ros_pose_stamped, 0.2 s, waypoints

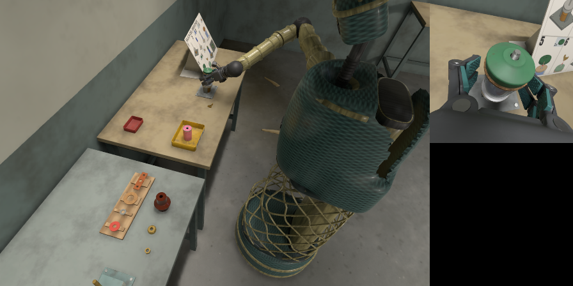R 713 -371 99, 79 -18 -59, -22 -97 0, 86. Base. Camera 205 892 1014, 21 -63 -74, -93 -37 5
pose: {position: {x: 0.7129, y: -0.3713, z: 0.0991}, orientation: {x: 0.886, y: -0.099, z: 0.449, w: 0.053}}
gripper: {position: 0.0859}
base: {forward: 0.0000, left: 0.0000, turn_left: 0.000}

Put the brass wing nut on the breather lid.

pose: {position: {x: 0.7051, y: -0.3693, z: 0.1036}, orientation: {x: 0.887, y: -0.098, z: 0.448, w: 0.051}}
